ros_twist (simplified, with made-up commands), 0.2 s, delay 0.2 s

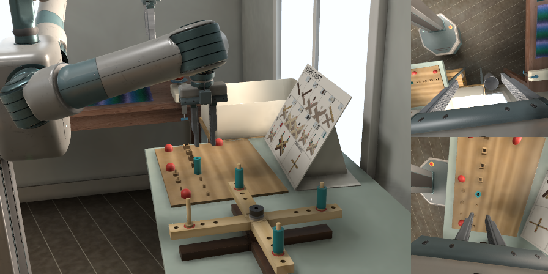R 508 -81 133, 0 -1 -100, 100 1 0, 35. L 424 542 345, 0 0 -100, 0 100 0, 128. Base. Camera 267 -1494 673, 16 93 -34, 98 -18 -4

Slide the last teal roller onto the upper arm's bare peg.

right_twist: {linear: {x: -0.014, y: 0.043, z: -0.072}, angular: {x: 0.00, y: 0.00, z: 0.00}}
right_gripper: {position: 0.035}
left_twist: {linear: {x: 0.000, y: 0.000, z: 0.000}, angular: {x: 0.00, y: 0.00, z: 0.00}}
left_gripper: {position: 0.128}
cmd_vel: {linear: {x: 0.000, y: 0.000}, angular: {z: 0.00}}
